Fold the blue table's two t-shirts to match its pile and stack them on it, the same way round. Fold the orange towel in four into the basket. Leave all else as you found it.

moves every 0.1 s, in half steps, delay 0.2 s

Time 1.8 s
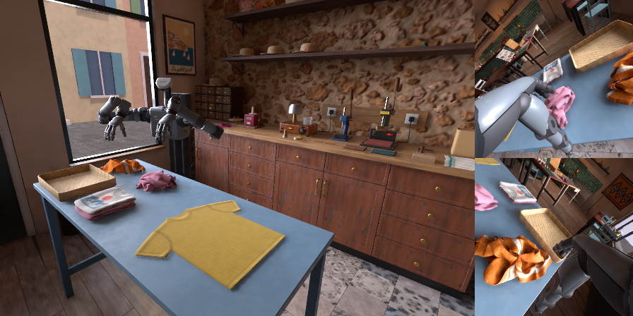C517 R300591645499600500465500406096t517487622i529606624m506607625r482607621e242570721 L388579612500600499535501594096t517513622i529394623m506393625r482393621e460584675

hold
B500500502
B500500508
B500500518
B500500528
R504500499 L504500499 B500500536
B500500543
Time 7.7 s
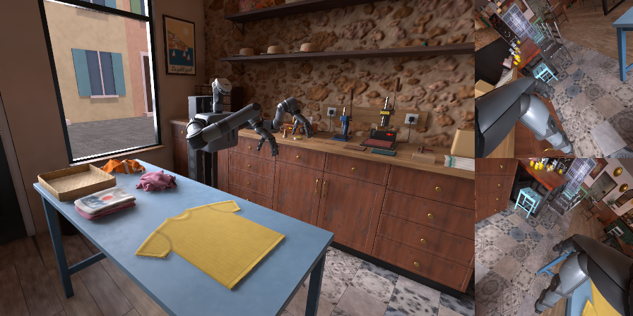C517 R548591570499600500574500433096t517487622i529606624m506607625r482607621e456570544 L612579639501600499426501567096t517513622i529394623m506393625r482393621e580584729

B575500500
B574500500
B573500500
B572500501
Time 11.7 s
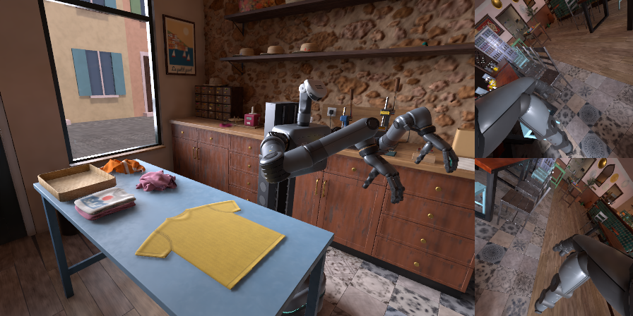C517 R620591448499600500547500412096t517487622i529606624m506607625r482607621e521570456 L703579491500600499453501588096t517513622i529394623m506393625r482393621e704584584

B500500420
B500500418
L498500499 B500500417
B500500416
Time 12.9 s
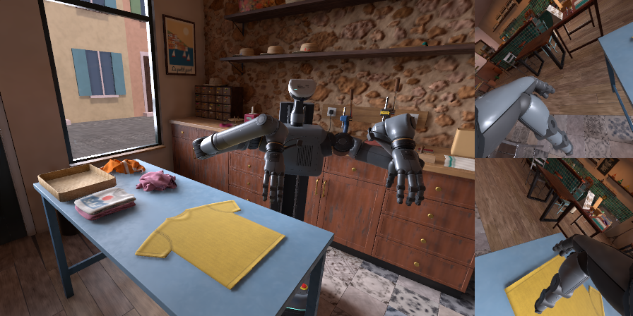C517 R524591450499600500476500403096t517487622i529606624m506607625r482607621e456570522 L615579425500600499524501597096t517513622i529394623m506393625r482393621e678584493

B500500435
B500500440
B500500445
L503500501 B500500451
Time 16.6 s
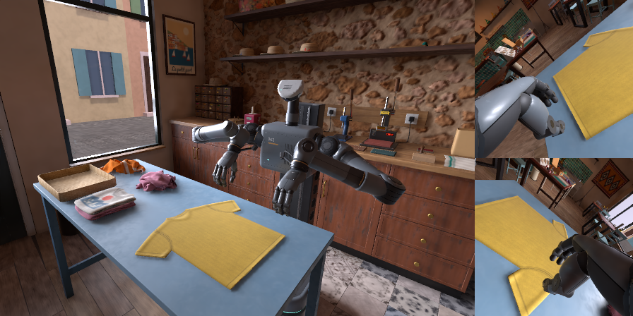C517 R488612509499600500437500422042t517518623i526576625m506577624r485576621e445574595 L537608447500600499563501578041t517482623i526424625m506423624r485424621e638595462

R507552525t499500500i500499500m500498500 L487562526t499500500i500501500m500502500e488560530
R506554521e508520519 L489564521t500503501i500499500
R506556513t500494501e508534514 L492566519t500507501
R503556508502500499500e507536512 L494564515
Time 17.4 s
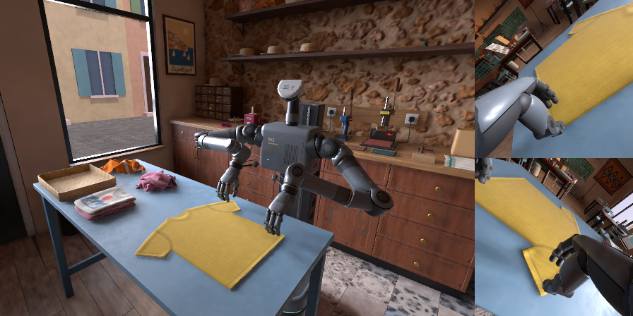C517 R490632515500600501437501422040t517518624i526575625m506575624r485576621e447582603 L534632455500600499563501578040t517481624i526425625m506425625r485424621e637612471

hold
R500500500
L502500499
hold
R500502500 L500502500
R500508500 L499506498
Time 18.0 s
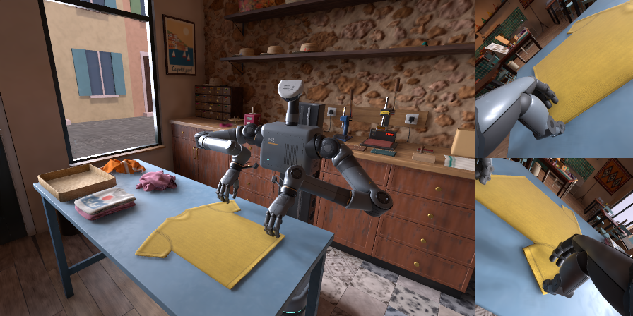C517 R490633515500600501437501422040t517518624i526575625m506575624r485576621e447582603 L534633455500600499563501578040t517481624i526425625m506425625r485424621e637612471

R501510502 L499510498
R501510502 L499512498
R501510502e500498500 L500512500
R500512500e499496498 L500510500
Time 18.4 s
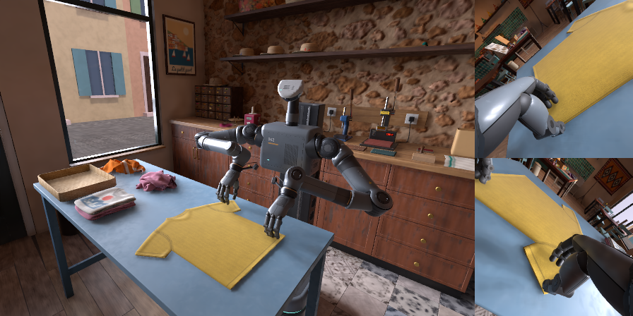C517 R490634515500600501437501422040t517518624i526575625m506575624r485576621e447583603 L534634455500600499563501578040t517481624i526425625m506425625r485424621e637612472

R500508500 L500508500
R500504500 L500508500
Lm500499500
hold
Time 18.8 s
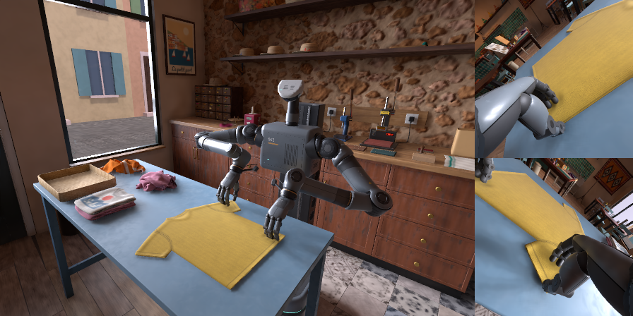C517 R490636515500600501437501422040t517518624i526575625m506575624r485576621e447583603 L533636454499600498563502578039t517481624i526426624m506426624r485424621e638613472

hold
R500502500 L500506500
R500504500 Li500499501m500499501
R500504500 Li500498501
Lm500498501
L500506500i500498500
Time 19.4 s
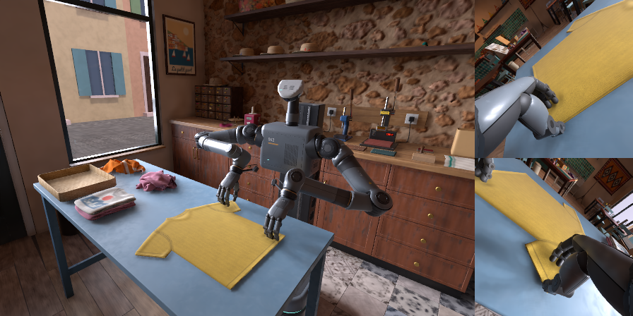C517 R490637516500600501437501422040t517518624i526575625m506575624r485576621e447583603 L533635454499600498563502578039t517481623i526426625m506425625r485424621e638613472

Li500498500
Rt500503500i500496500m500498500r500497500 Lt500497500i500503500m500502500r500503500
R499502498t500505500i499494500m500495500r500495500 L499506498t500495500i500505500m500505500r500505500
R498502497t500505500r500495500 Lr500505500
R498502497t500505500i499494500m500495500r500495500 L499506498t500496500i499506500m500505500r500505500
R498502497t500504500i499494500m500495500r500494500 L498506497t500496500i499506500m500505500r500505500
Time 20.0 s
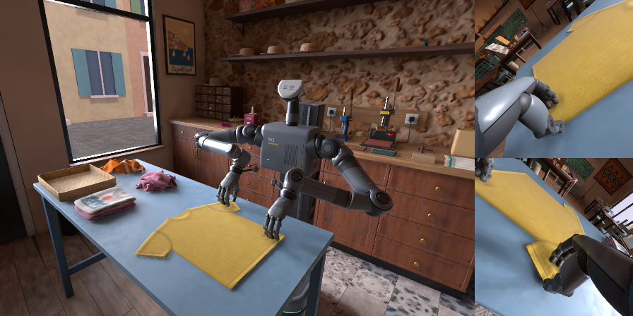C517 R490637515500600501437501422031t517523624i526570625m506571624r485571621e447583603 L533635454499600498563502578031t517477623i526429625m506429624r485429621e637613472

R498502497t500504500i499493499m500495500r500494500 Lt500496500i499506500m500505500r500505500
R498502497t500504500i499493499m500495500r500494500 L499506498t500496500i499506500m500505500r500505500
R498502497t500504500i499494500m500495500r501494500 L499506498t500496500i499506500m500505500r500505500
R498502497t500504500i500495500m500495500r501494500 L498506497t500496500i499506500m500505500r500505500
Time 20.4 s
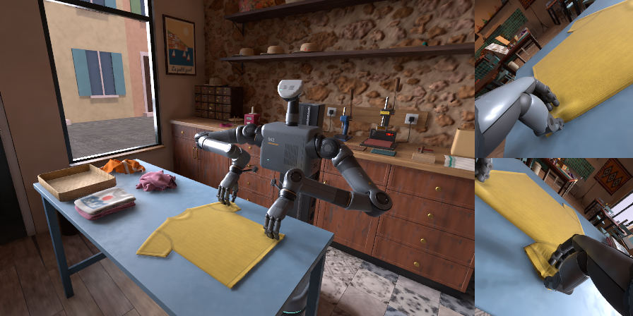C517 R489637515500600501437501422022t517526624i525564625m506565624r486565621e447583603 L532635453499600499563502578022t517473624i525435625m506435625r486435621e637613472

R498502497t500505500i500495500m500495500r501494500 Lt500496500i499507499m500505500r500505500
R498502497t500505500i499494500m500495500r501494500 L499506498t500495500i499507499m500505500r500505500
R498502497t500505500i499494500m500495500r501494500 L500506497t500495500i499506500m500505500r500506500
R498502497t500506500i499494500m500495500r501494500 L498506497t500495500i500505500m500505500r500506500
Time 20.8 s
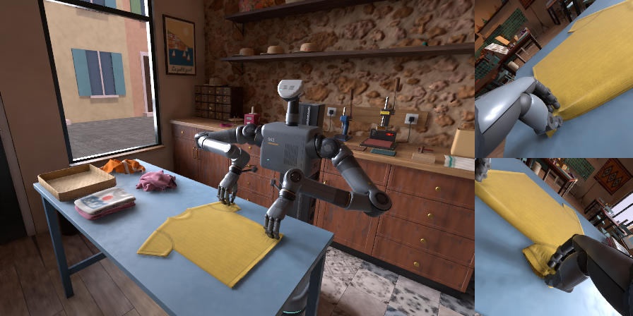C517 R489637514500600501437501422011t517531624i524558625m506559625r487557621e447583603 L532635453499600499563502578011t517469624i524442625m506441625r486441621e636613471

R498502497t500506500i499493499m500495500r501494499 L498506497t500495500i500505500m500505500r501506500
R498502497t500506500i499493499m500495500r501494499 Lt500495500i499506500m500505500r501506500
R498502497t500506500m500495500 Lt500494500i499506499m500505500r501506500
R499502498498500501500t500507500m500494500r500498500 Lt500493500m500505500
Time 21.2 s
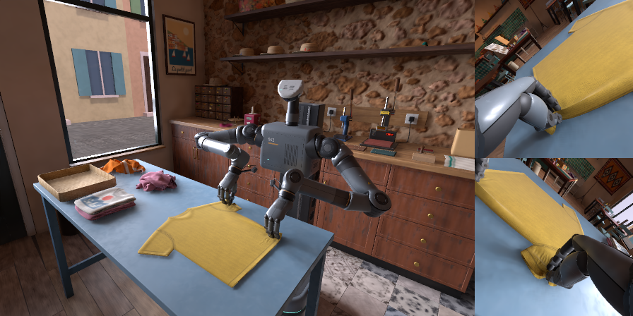C517 R488637514500600501437501422000t517536624i524551625m506553625r487549621e447583602 L531635452499600499563502578001t517464624i524448625m506447625r487449621e636613471

Rt500505498m500499499 Lt500496499i500502500m500501500
Rt502519493i499491496m500495497 Lt501482494i499511496m500505498
Rt504532486i499484493m500491495 Lt503469487i498519492m500509495
Rt506539481i498481490m500487494 Lt505461480i498523489m500512494
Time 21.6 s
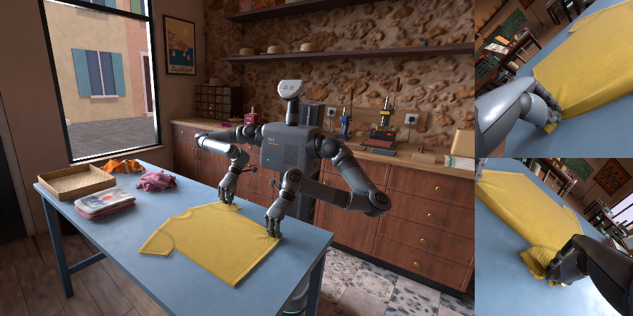C517 R488637513500600500438500422000t516539624i523546623m506551625r487548621e447583602 L531635452499600499563501578000t517464625i524449625m506449625r487452621e636613471

hold
hold
R498490497502500499500 L499500498502500499500
R495476494503500498500 L498494497503500498500
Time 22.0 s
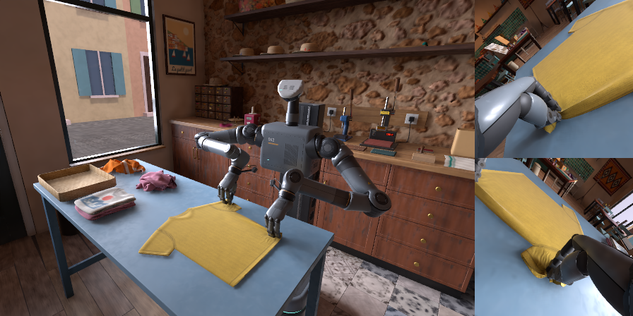C517 R488636514500600500438500422000t515540624i523546624m506552626r487548621e447583602 L532635452499600499563501578000t516462624i524449625m506450625r487452621e636613471

R493460491503500498500t507536481 L495484494505500496500
R490448487505500496500 L495476491506500495500
R486444483506500495500 L494474492506500495500
R484446480506500495500 L494478492508500494500
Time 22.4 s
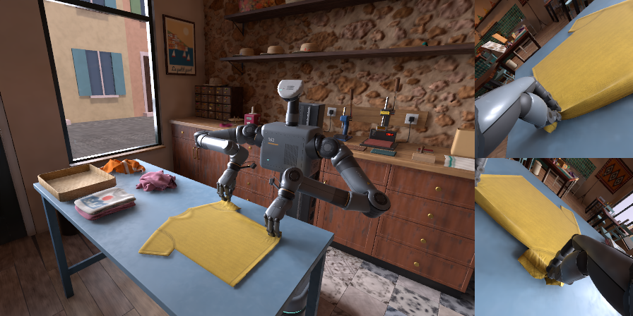C517 R487629512502600503437504422000t515541624i523547624m506552626r487548621e446580601 L531632451502600502563497578000t516462624i524449625m506450625r487452621e633612469

R482450474508500494500 L491480489508500494500
R476454470509500493500 L491480489508500494500
R474458467508500494500 L490484487508500494500
R474462467508500494500 L490486487508500494500
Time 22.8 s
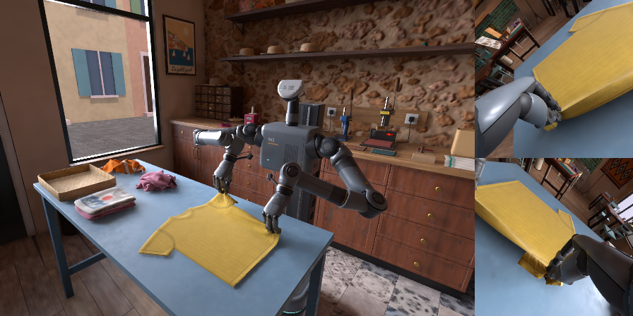C517 R482616505507599510438512423000t515541624i523547624m506552626r487548621e445576595 L529627449507599509563489577000t516462624i524449625m506450625r487452621e627611465

R479472470506500495500 L493488491506500495500
R483482478503500498500 L494492492
R491490489502500499500 L498498497502500499500
hold
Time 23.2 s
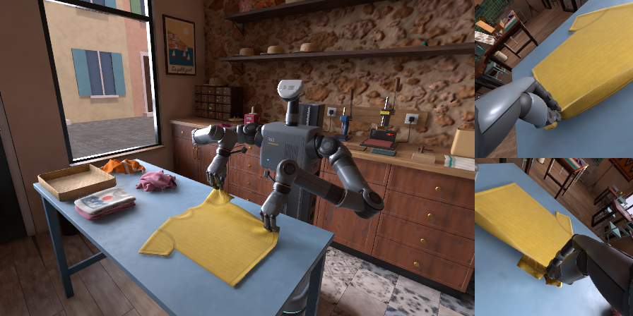C517 R478611500510599514438517423000t515541624i523547624m506552626r487548621e445575589 L527625447510599513562484577000t516462624i524449625m506450625r487452621e623609463

hold
hold
hold
hold
hold
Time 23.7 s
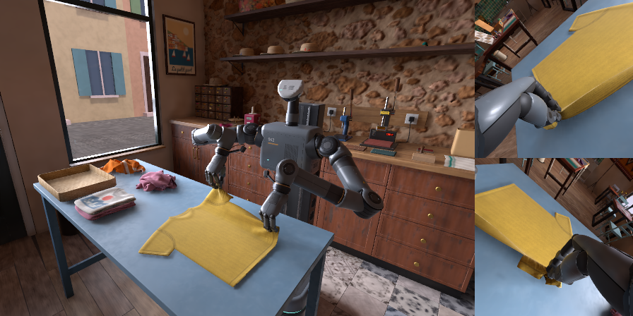C517 R478611500510598514438517423000t515541624i523547624m506552626r487548621e445575589 L527625447510599513562483577000t516462624i524449625m506450625r487452621e622609463

hold
R491496489502500499500 L498500497502500499500
R481494476505500496500 L495500494503500498500
R470494462506500495500 L491502489506500495500
R462494451508500494500 L490502487508500494500
R458496447507500492500 L489502486508500494500
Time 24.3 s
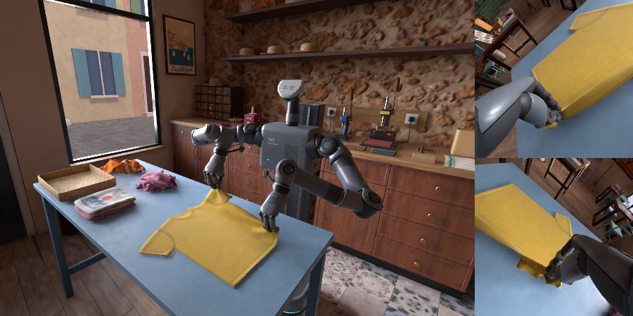C517 R475610496512598516438520424000t515541624i523547624m506552626r487548621e445575585 L527625446512598515562481576000t516462624i524449625m506450625r487452621e620609462

R458502447507500492500 L490504487508498494500
R460512450508500494500 L491504489508500494500
R461524454508500494500e511516456 L491504489508500494500
R463532456506500495500 L491506489508500494500
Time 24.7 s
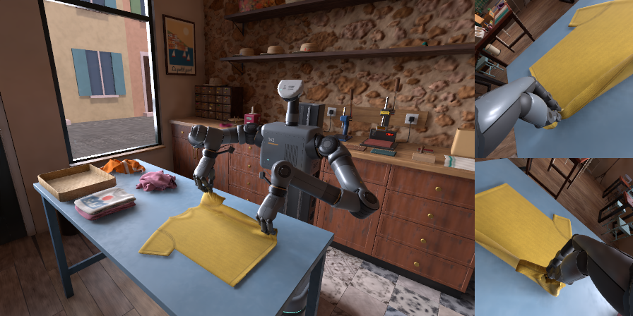C517 R466610485518596523440529425000t515541624i523547624m506552626r487548621e446576575 L525626444516596521560473575000t516462624i524449625m506450625r487452621e616608460

R467540458506500495500 L491510489508500494500
R469544461506500495500 L491512489508500494500
R472548464506500495500 L491516489508500494500
R475554469508500494500 L491518489508500494500
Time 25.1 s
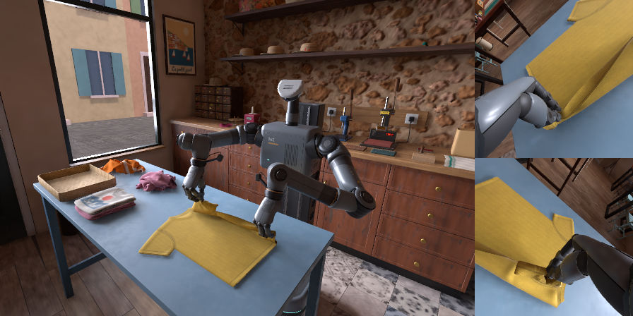C517 R457619475522593529442537428000t515541624i523547624m506552626r487548621e449579566 L523628441522594528559465573000t516462624i524449625m506450625r487452621e611607459

R479554473506500495500 L493518491508500494500
R485546481505500496500 L495516494505500493500
R491534489 L496512495503500498500
R496518495499502498500 L499506498502500499500
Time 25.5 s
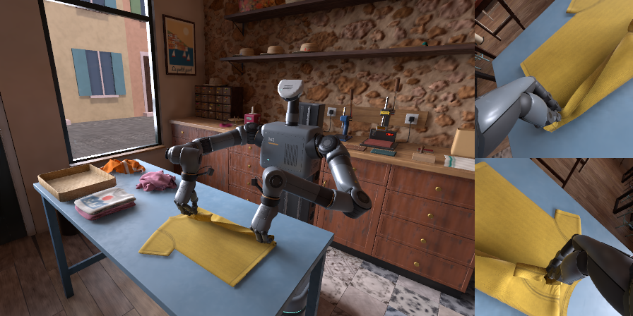C517 R453629469526590534443543430000t515541624i523547624m506552626r487548621e452582559 L521632439526591533557458571000t516462624i524449625m506450625r487452621e608607459

L500502500
R500500503500500500500
hold
R500500500
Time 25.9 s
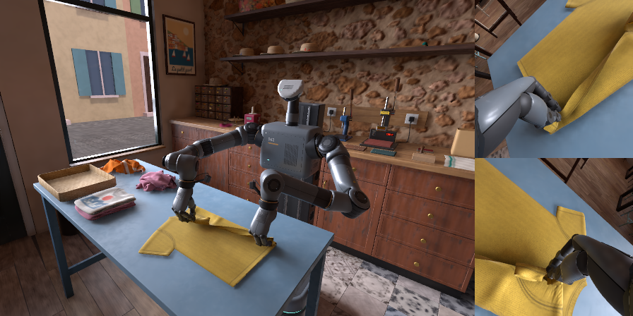C517 R452632468527590534443544430000t515541624i523547624m506552626r487548621e453583558 L521633439527590533557457570000t516462624i524449625m506450625r487452621e607607459

hold
hold
R500498500497500502500t507535482 L500500500497500502500t506463481m500510494
R499498498492500506500t505523489i500494497m500494495r499506501 L499500498492500506500t504475489i499513494m500503497r499494500
R498500497487500510500t502500498i501510501m500510500r499514501 L498500497489500509500t502499497i501493500m500488500r499484501
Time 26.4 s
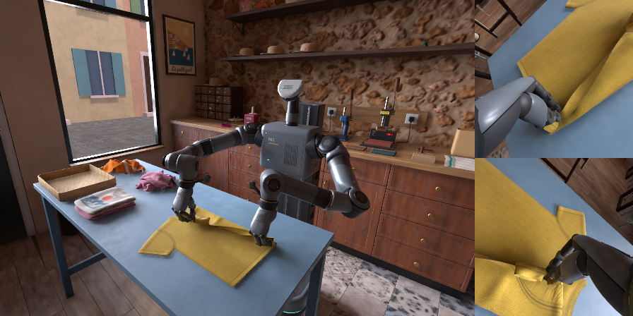C517 R452632468526591533443542429000t515541624i523547624m506552626r487548621e453583558 L521633439526591532557459571000t516462624i524448625m506450625r487452621e607607459

R496502495486500511500t502484500i502520502m500516500r498525502 L496500495486500511500t501516500i502482500m500479501r498477500
R495500494484500512500t502478500i502523500m500514499r498517500 L495502494483500514500t501520500i502480499m500483500
R495500494483500514500t501480501i502516500m500513499r499510499 L496500495483500514500t500518501i502484499m500487500r499489499
R495502497483500514500t500490500i501508499m500507499r500504498 L496500495484500512500t500507500i501493499m500495499
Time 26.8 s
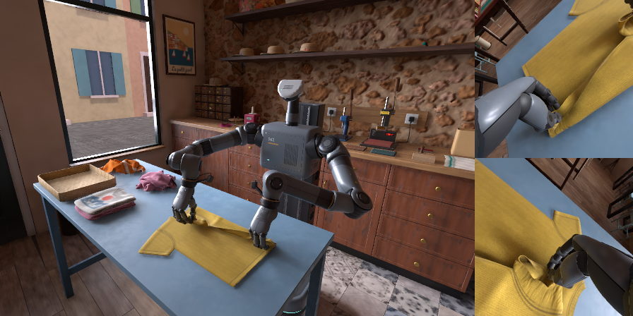C517 R451633467518596523440529425025t517526623i525568625m506567625r485570622e451584563 L519633437517596521560473575028t517476624i526431625m506431625r485430621e611608460

R496502495484500512500t500497500 L496500495486500514500i500499500m500498500
R496502495484500512500 L496502495484500515500
R496502495484500512500 L498502494484500512500e525502506
R498500497487500510500 L498502497487500510500
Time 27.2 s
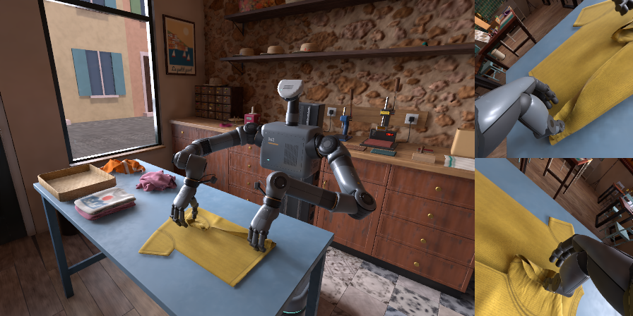C517 R450633465508599510438513423036t517521623i526573624m506573624r485573621e449584568 L518633436507599509562488577035t517479624i526427625m506427625r485427621e616610462

R498500497491500507500 L495500497491500507500
R493502491494500505500 L493502491494500505500
R485500484 L486502483497500502500
R479500473497500502500e507504479 L478500472497500502500
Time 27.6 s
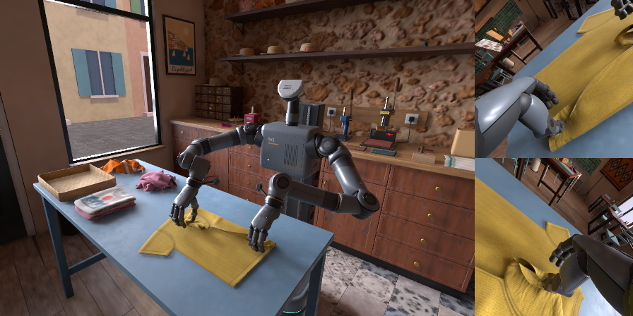C517 R448633464503600504438505422036t517521623i526573624m506573624r485573621e449585570 L517634434502600503563496578035t517479624i526428625m506427625r485427621e619610463

R474500464497500502500e510508474 L472500464497500502500
R470500462495502504500 L470500462495500504500
R469498464 L470498462495500504500
R472494464497500502500 L470494462
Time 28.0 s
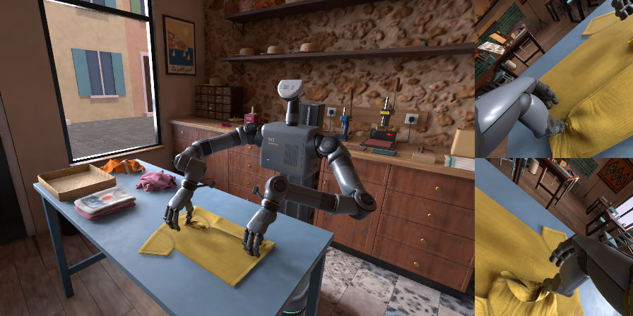C517 R442633456501600502437502422036t517521623i526573624m506573624r485573621e451586564 L511634426500600500563500578035t517479624i526428625m506427625r485427621e614609461

R473490465 L470488465
R475480469 L474478467
R478472472 L476470470
R480464475498500501500 L479464473
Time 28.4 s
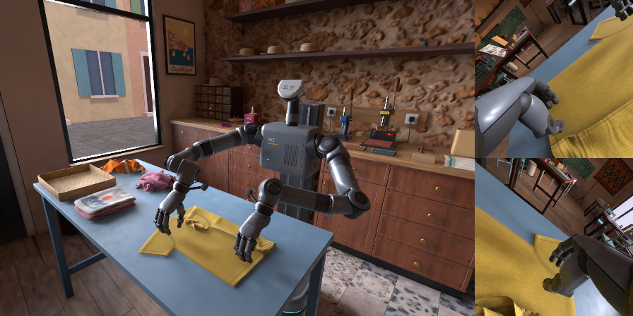C517 R437631449500600501437501422036t517521623i526573624m506573624r485573621e453584557 L505631419500600500563500578035t517479624i526428625m506427625r485427621e606607459

R483462478 L481462476
R486468483 L486468483
R493478488 L490478490
R496488495 L495488494
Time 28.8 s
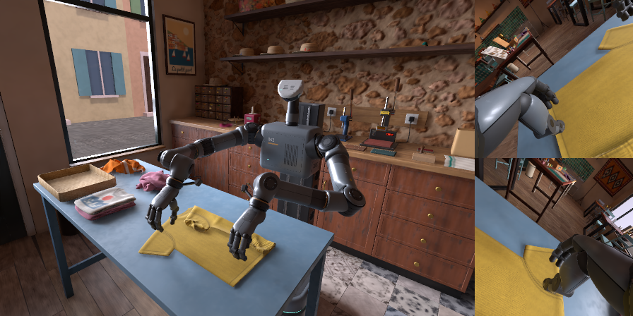C517 R433624444500600501437500422036t517521623i526573624m506573624r485573621e455580552 L501623414500600500563500578035t517479624i526428625m506427625r485427621e601603457

hold
hold
R500500500
R501500502
R513500510 L499500498
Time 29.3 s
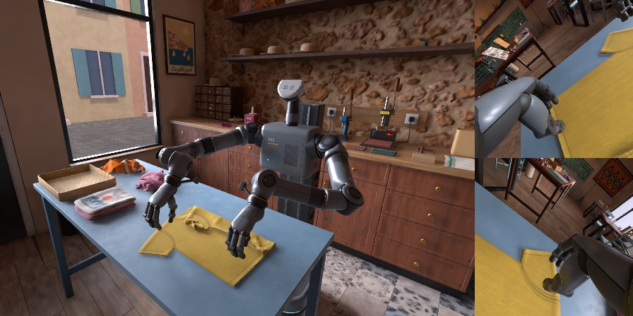C517 R432622444500600501437500422036t517521623i526573624m506573624r485573621e456579551 L500622413500600500563500578035t517479624i526428625m506427625r485427621e600602456

R530500522 L498502497
R546500535 L496502495
R559500545e481510543 L496504495
R564502552e483514544 L496504495
